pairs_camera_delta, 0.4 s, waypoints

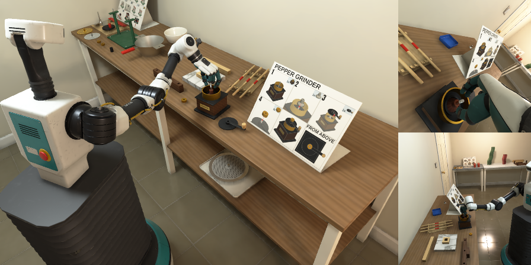R 57 -234 1436, 7 76 64, 92 20 -34, 32, tips 15 24 124, 24 70 126, 7 70 126, -10 40 66, -22 38 59. Base. Camera 909, -7 -76 -65

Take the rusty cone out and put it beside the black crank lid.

position x=+3 y=+27 z=+23 grip=+1 thumb thumb_x=+0 thumb_y=-1 thumb_z=+0 middle middle_x=+0 middle_y=+1 middle_z=-1 ring ring_x=+0 ring_y=+0 ring_z=+0 little little_x=+0 little_y=+0 little_z=+0 | base forward=+0 left=+0 turn_left=+0.0
